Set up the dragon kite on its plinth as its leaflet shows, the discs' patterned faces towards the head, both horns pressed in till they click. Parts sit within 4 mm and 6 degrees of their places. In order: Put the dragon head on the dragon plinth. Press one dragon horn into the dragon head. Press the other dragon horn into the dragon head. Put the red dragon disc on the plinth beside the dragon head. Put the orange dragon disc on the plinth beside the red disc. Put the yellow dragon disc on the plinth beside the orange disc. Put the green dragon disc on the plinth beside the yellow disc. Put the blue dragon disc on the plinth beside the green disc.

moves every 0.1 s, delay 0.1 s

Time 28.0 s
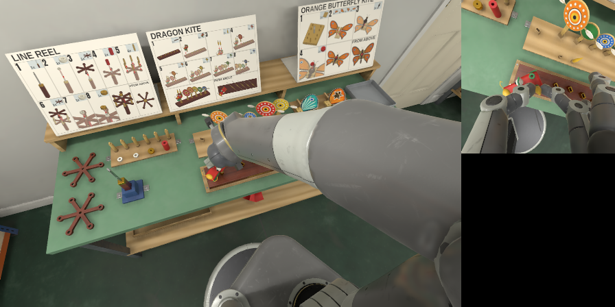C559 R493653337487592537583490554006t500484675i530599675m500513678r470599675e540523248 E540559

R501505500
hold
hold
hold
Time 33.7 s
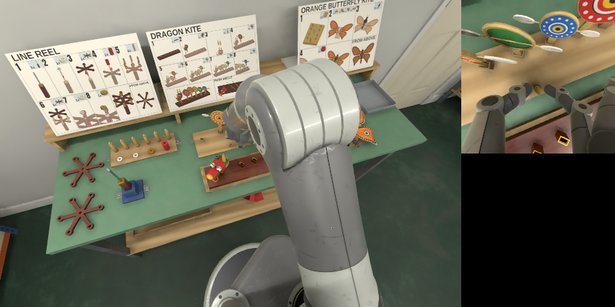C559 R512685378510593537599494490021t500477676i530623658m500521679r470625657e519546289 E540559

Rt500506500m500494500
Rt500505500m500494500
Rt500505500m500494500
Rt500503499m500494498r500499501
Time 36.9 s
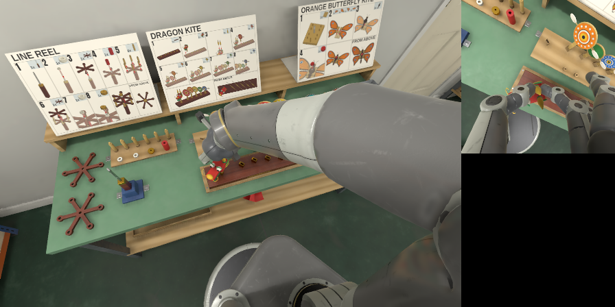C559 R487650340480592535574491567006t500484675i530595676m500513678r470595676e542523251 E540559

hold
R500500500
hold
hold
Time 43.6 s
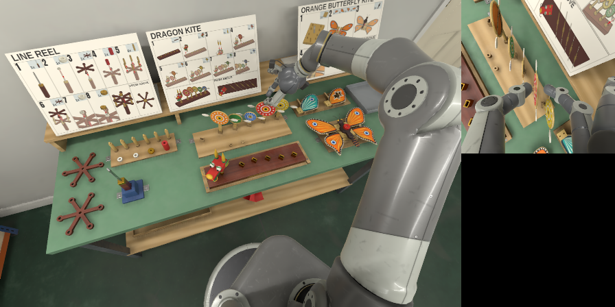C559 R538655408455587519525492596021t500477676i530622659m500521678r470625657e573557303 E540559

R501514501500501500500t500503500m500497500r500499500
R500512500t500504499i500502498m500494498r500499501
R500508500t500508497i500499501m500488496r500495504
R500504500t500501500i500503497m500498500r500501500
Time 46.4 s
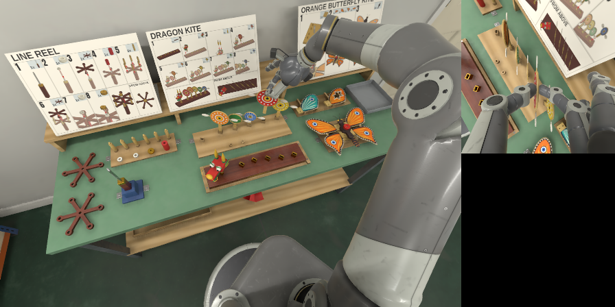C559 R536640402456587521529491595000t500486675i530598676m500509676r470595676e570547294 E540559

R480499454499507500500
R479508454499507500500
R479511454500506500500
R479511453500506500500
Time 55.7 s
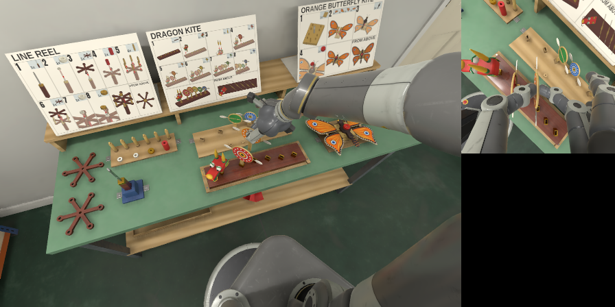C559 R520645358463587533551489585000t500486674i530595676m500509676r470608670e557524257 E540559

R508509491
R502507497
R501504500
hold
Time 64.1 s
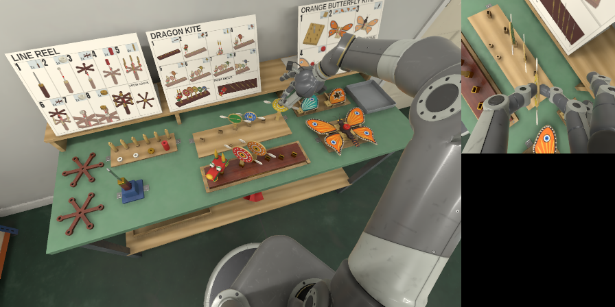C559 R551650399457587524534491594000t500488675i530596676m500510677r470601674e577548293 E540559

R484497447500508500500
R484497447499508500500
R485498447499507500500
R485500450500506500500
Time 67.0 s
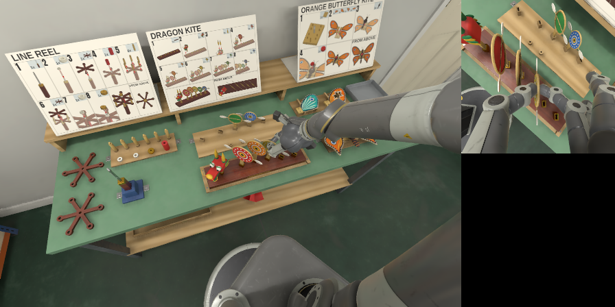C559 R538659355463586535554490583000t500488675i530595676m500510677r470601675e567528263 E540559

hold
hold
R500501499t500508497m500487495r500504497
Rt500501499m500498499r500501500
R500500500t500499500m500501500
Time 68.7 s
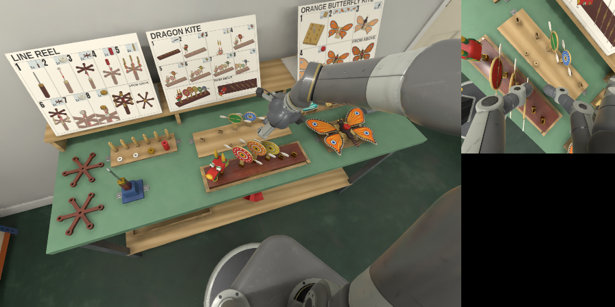C559 R528647368472592527545488588020t500477676i530623658m500521678r470622660e559528268 E540559

R466510540495492488500r500503497
R468512539495493488500i500500499r500503497
R470512537496493489500r500503497
R474512532496493491500i500501499r500503497
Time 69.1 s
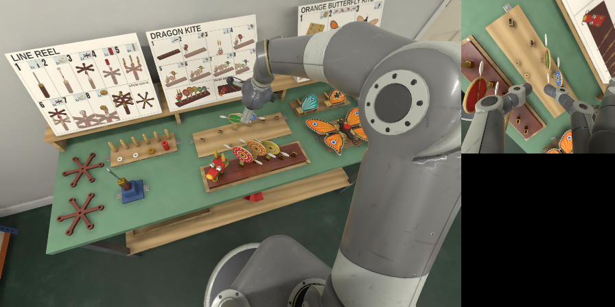C559 R512652387489598516531488594021t500477676i530623658m500521678r470619662e545544293 E540559

R479513525497495493500r500503497
R487514516498497496500r500503497
R494512506r500503497
R499508501501499500500
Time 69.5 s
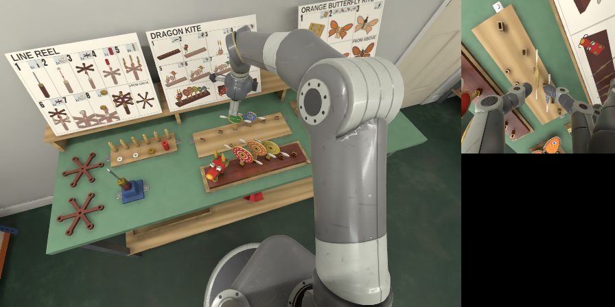C559 R504658396497599510523491597021t500477676i530625656m500521678r470617664e538554303 E540559

Rr500505496
hold
hold
R501503500r500505496
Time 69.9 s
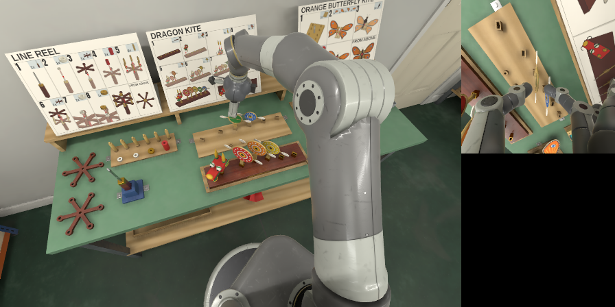C559 R504660397497599511523490597021t500477676i530625657m500521678r470618663e538554303 E540559

R501507501500499500500t500504500m500496500r500504496
R501513501t500502499i500499501m500497499
R501516501t500506498i500495504m500490497r500500499
R501514500t500501500i500499501m500498500r500504497
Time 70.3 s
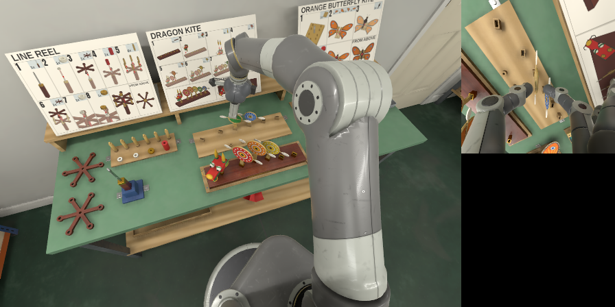C559 R504664397497599511522490597016t500479675i530625657m500518678r470620661e538556305 E540559

R500509500t500505499i500497503m500492498r500503498
Rt500509497i500493506m500487495r500499500
R500502500t500512496i500493506m500483493r500494505
Rt500498502i500502498m500507503r500504496
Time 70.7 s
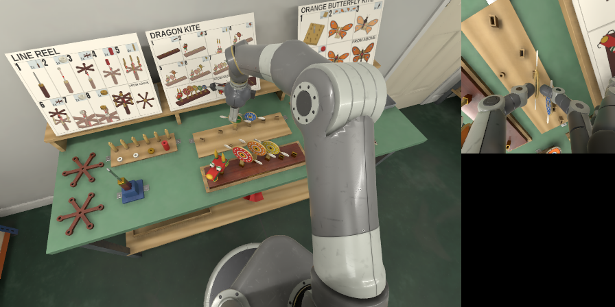C559 R504667397497599511522490597002t500484674i530620661m500509675r470619661e538557305 E540559

Rt500499501i500505496m500502502r500505496
Rt500502499i500501499m500496499r500502499
R500500500t500506498i500494505m500490496r500496503
Rt500507498i500490508m500489496r500492506
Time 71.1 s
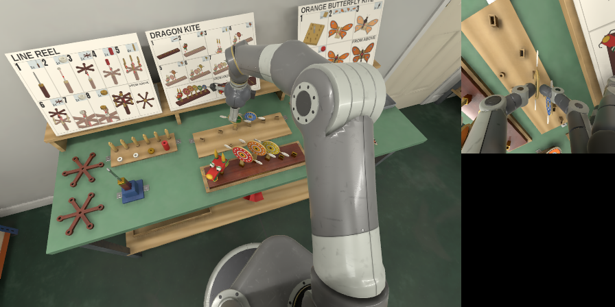C559 R504667397497599511522490597004t500484675i530622659m500511676r470621660e538557305 E540559

Rt500504499i500492506m500494498r500492506
Rt500504499i500494504m500494498r500492506
Rt500505498i500497502m500492497r500492505
Rr500492505
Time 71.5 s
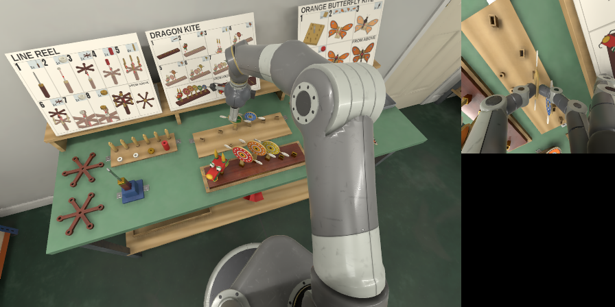C559 R504667397497599511522490597001t500485674i530609670m500509676r470612667e538557305 E540559

Rt500506498i500502499r500493504
Rm500491497r500493504
Rt500507498r500494503
R500497500m500490496r500495503
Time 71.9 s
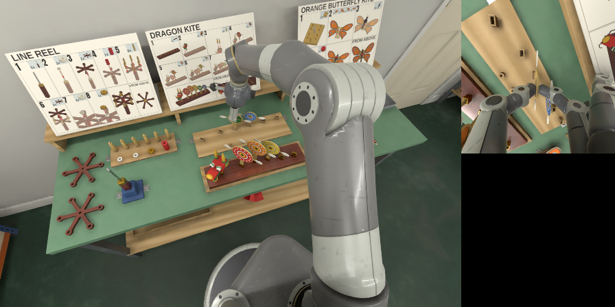C559 R504667397497599511522490597000t500485675i530607671m500509676r470604672e538557306 E540559

R500492500t500508497m500489495r500496502
R501482499500499500500m500488495r500496502
R502471498500497499500t500509497r500498501
R507466494499489498500m500487494r500498501
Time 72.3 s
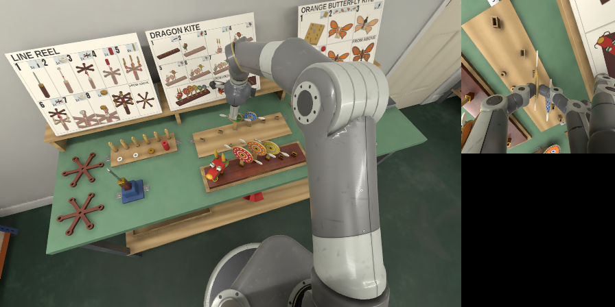C559 R504662397497599511521490597000t500486675i530608670m500509676r470597675e538554303 E540559

R514470488499476498500
R519477484498467497500t500510496m500484493
R522486482498465496500t500512495m500482492
R521492482498464497500m500482491
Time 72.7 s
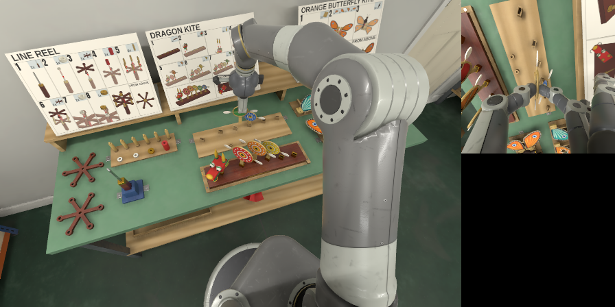C559 R510650392497600509488491599000t500486675i530608670m500509677r470597676e543549299 E540559

R521495482497464497500m500481491
R521495482497464497500
R521496482498464498500
R521496482498465498500
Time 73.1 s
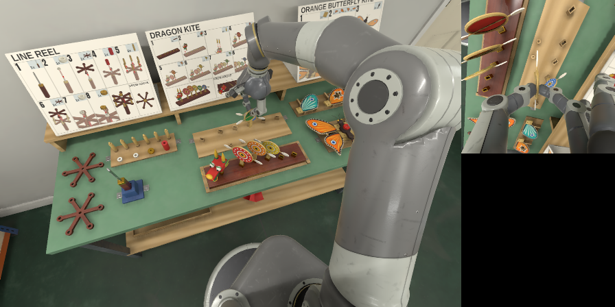C559 R520647383498600504431495572000t500486675i530608670m500509677r470596676e554543292 E540559

R521495482497464498500
R520495482497464499500
R521496482497465499500
R522495482497464499500
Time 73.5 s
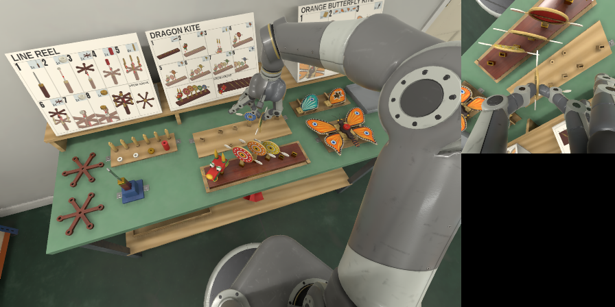C559 R530645375499600500403498525000t500486675i530608670m500509677r470596676e560539287 E540559

R521495482497464500500
R520495482497465501500
R521496482497464501500
R521498482497464501500
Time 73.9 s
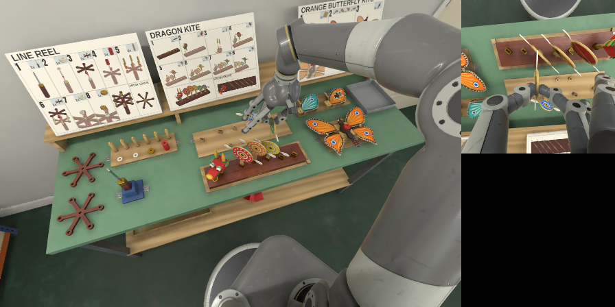C559 R538643368499600497403498476000t500486675i530608670m500509677r470596676e565537283 E540559

R521499483497465501500
R519505484497467502500
R517515485497471502500
R513522489498478501500
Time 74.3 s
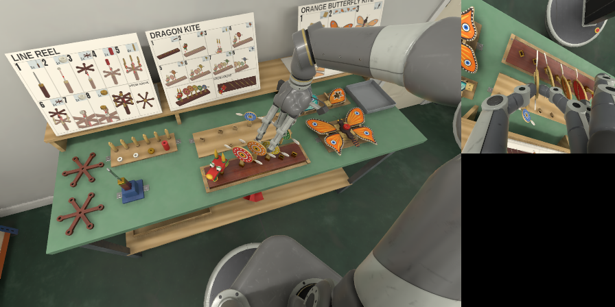C559 R548645360500600492434494425000t500486675i530608670m500509677r470596676e572536278 E540559

R507527493499486501500
R504525496499494500500
R502518499500498500500
R500510500
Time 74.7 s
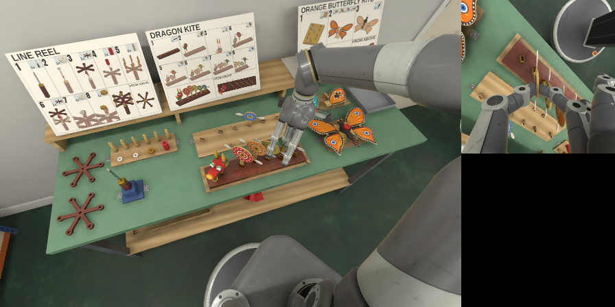C559 R552655357501600490449492414000t500486675i530608670m500509677r470596676e575538280 E540559

hold
hold
hold
R500501500
R500503500
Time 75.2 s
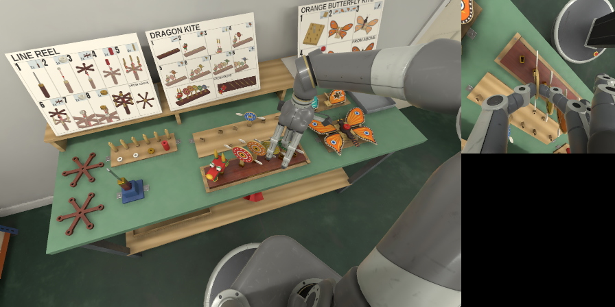C559 R552657357500600491449492414000t500486675i530608670m500509677r470596676e576539281 E540559

R499504500
R499504499501500500500
R500504499
R500504500
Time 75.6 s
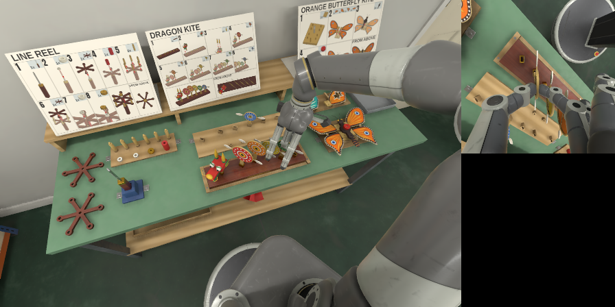C559 R551659356500600492449493414000t500486675i530608670m500509677r470596676e576539281 E540559

R500505500
R500505500
R500505500
R500505500
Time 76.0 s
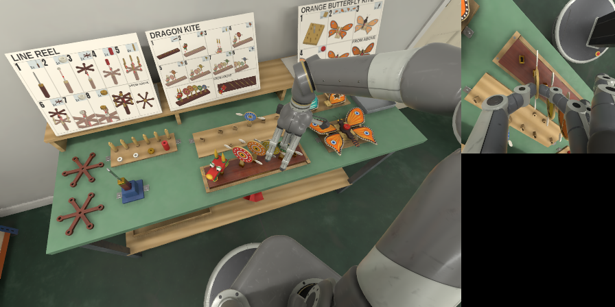C559 R551661357500600492449493414000t500486675i530608670m500509677r470596676e576540282 E540559

R500505500
R500505500
R501504500
R501504500
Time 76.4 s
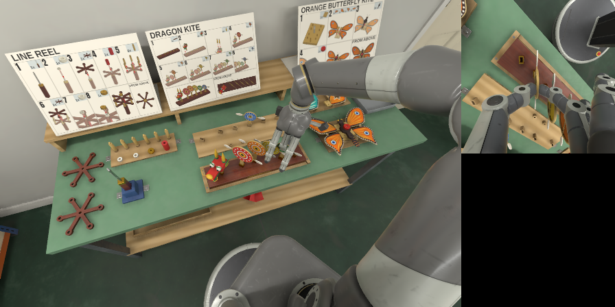C559 R551664357500600492449493414000t500486675i530608670m500509677r470596676e577541284 E540559

R500503499
hold
R500502500
hold
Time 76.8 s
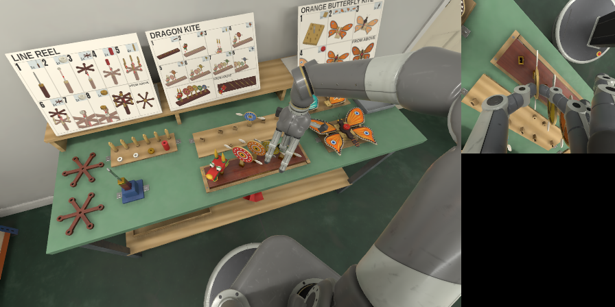C559 R551664357500600492449493414000t500486675i530608670m500509677r470596676e577541284 E540559

hold
Rt500506497m500491496
R500501500t500501500m500499500
R500500500t500498500m500501500
Rt500497500m500502500
R500500500t500496500m500503500
R501498500
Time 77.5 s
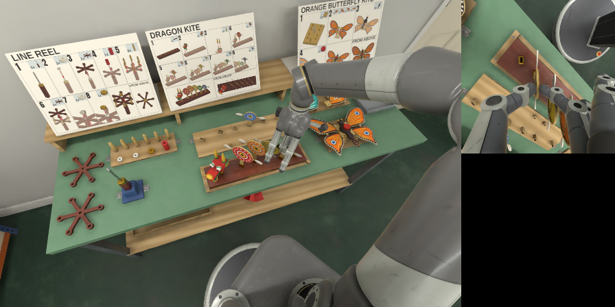C559 R551664357500600492449493414004t500484675i530608670m500511677r470596676e577541284 E540559

R501493500i500501499m500503500r500502499
R500487500i500508494m500503500r500515492
R498477501500504500500i500509493m500503500r500520487
R496469505501509500500t500496501i500511492m500506501r500520487
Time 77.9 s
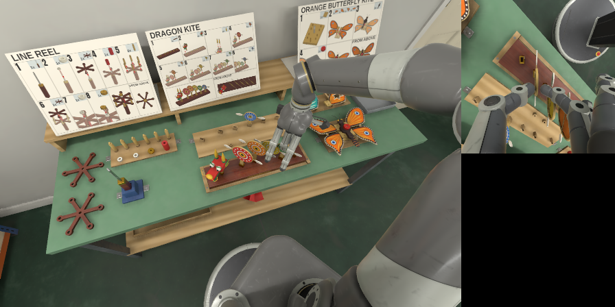C559 R551660357500600492448493415010t500482675i530612668m500514677r470604672e576540282 E540559

R493474511502520502500t500495501i500510492m500506501
R489484517502532504500i500508493
R488495520501536504500r500505496
R487501521501536505500i500502498r500505495
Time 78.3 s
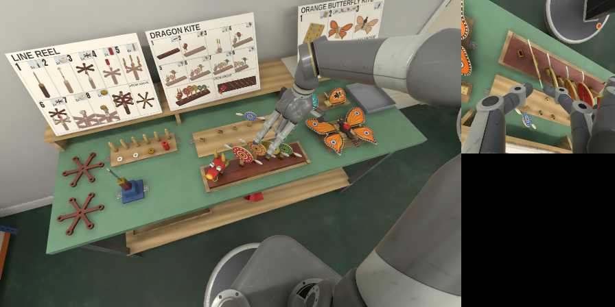C559 R547650363494600495421493439019t500478676i530622659m500520678r470619662e573537279 E540559

R487504520501536505500i500504496r500505495
R488504519500536506500r500505496
R488505520499536507500
R488505520498536507500i500503497
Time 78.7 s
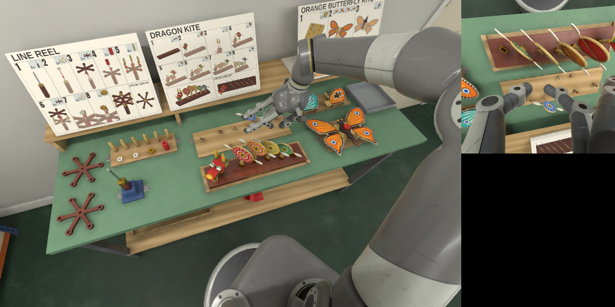C559 R541651372485599501402485491020t500477676i530621660m500521678r470622660e572539284 E540559

R488505520497536507500r500502498
R488504520497535508500
R488505519496535509500i500503497
R488505520495535509500
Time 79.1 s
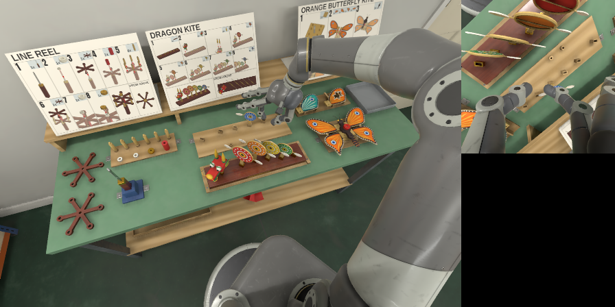C559 R535654382474596507419475552021t500477676i530620661m500521678r470625657e569543290 E540559

R487505520495535510500
R487505520494534510500i500503497
R488505519492534511500
R488505520492534511500i500503497
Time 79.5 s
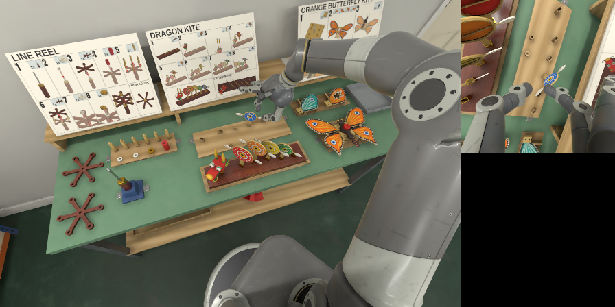C559 R528656391465593512462474589021t500477676i530618662m500521678r470625657e567547296 E540559

R488505520491533511500i500506494
R488506519491532512500
R490509518492529511500
R491511513493523509500
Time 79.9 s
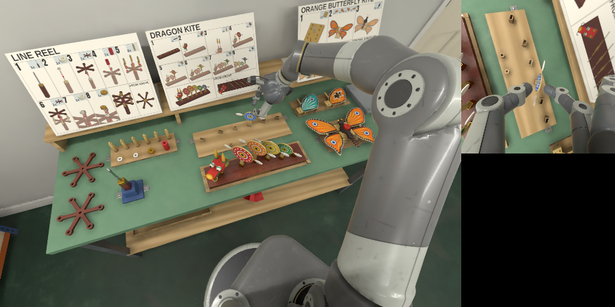C559 R524658399458589517508485599021t500477676i530619662m500521678r470625657e565551299 E540559

R495511508496514506500
R498512502
R500507500500501501500
hold
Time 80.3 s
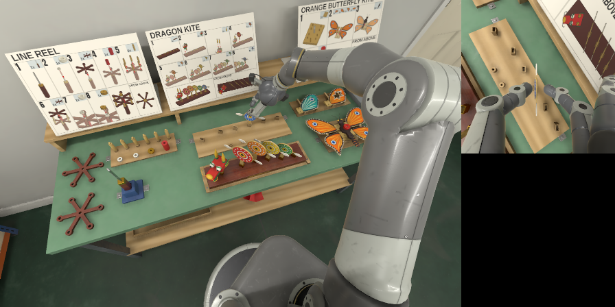C559 R521663402455587519526492596021t500477676i530619662m500521678r470625657e565555303 E540559

hold
hold
R501503500
R501508500t500504500m500496500
R500513501501499500500t500504499i500505495m500495499r500499501
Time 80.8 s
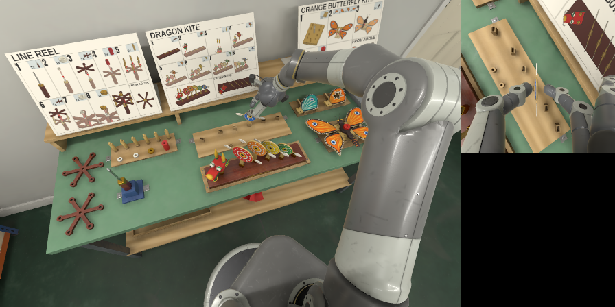C559 R522665402455587520526492596020t500477676i530619662m500520678r470625657e565555304 E540559

R500515501t500503500i500506495m500497500r500499500
R500513500t500505498i500505495m500494498r500499501
R500509499t500509497i500501499m500488496r500493506
Rt500501500i500503497m500501500r500501499
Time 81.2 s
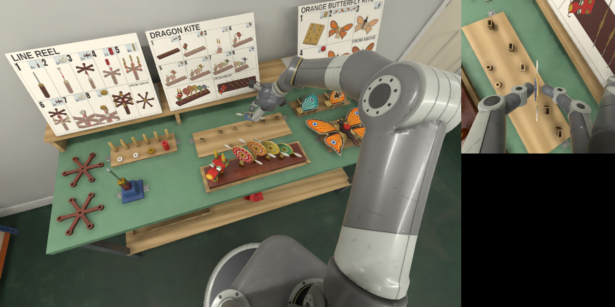C559 R522671402455587520525491596007t500483675i530622659m500513676r470623658e566558306 E540559

R500500500t500498501m500504502
Rt500496502m500507503
Rt500502500i500499500m500495499r500501500
Rt500509497i500493506m500485494r500495504
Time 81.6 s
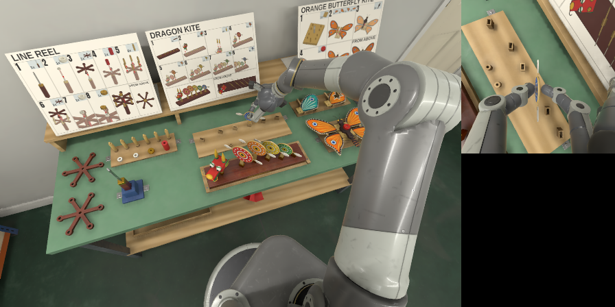C559 R522671402455587520525491596012t500482676i530624657m500517678r470624657e566558306 E540559

Rt500505500i500501499m500495500r500501500
Rt500500501m500502502
Rt500503499i500502499m500497499r500501499
Rt500508496i500494505m500486493r500493506
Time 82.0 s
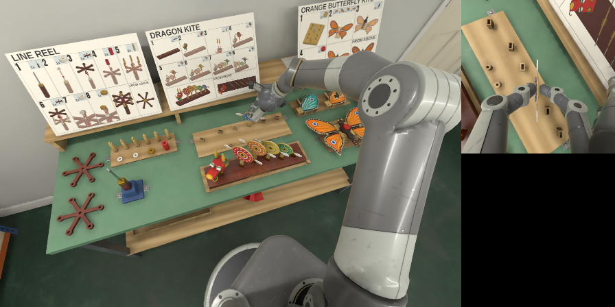C559 R522671402455587520525491596004t500485676i530624657m500512678r470624657e566558306 E540559

Rt500512494m500481490
Ri500492506m500483492r500492506
Rt500512495i500492506m500483492r500492506
Ri500492506r500492506
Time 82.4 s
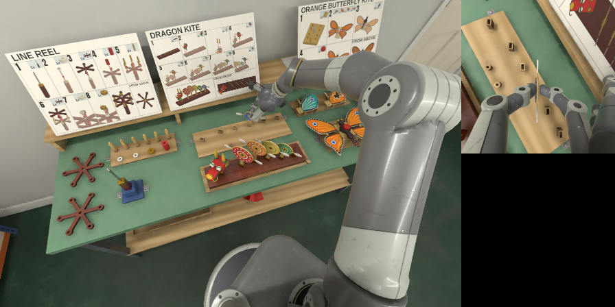C559 R521671402455587520525491596000t500487674i530616664m500510676r470616664e566558306 E540559

Ri500492505r500492505
Ri500492505r500492505
Ri500492505r500492505
R500497500i500492505r500492505
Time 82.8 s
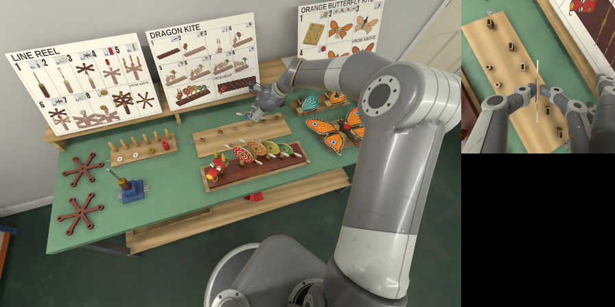C559 R521671402455587520525491596000t500487674i530606671m500510676r470605671e566558306 E540559

R500493500i500492504r500493504
R502485498
R504477496500501500500
R512476488500502500500i500496502r500498501
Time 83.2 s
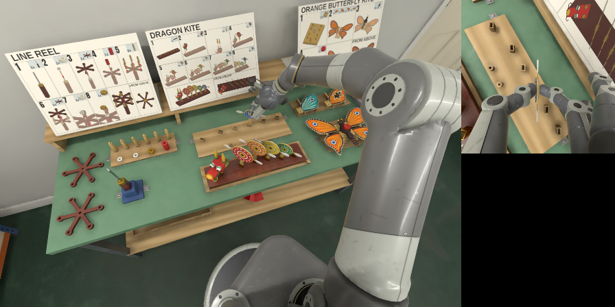C559 R522666402455587520526491596000t500487674i530598675m500510676r470599675e566556304 E540559

R524481477499505499500
R532488469499507500500
R535493466500506500500
R535496465499506500500
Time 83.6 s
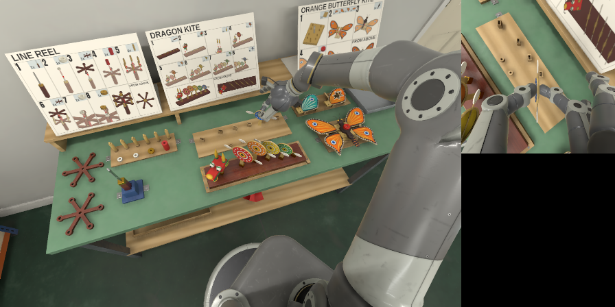C559 R533659391457587524533491594000t500487674i530595677m500510676r470598675e569546294 E540559

R535497466499507500500
R535497466499507500500
R535497466499507500500
R534498467499507500500
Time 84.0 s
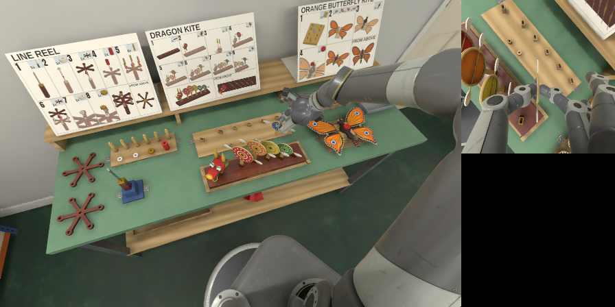C559 R549657376460587528544491590000t500487674i530594677m500510676r470598675e573537280 E540559

R532500468499506500500
R529502472499505500500
R524504477500504500500
R516506484500503500500
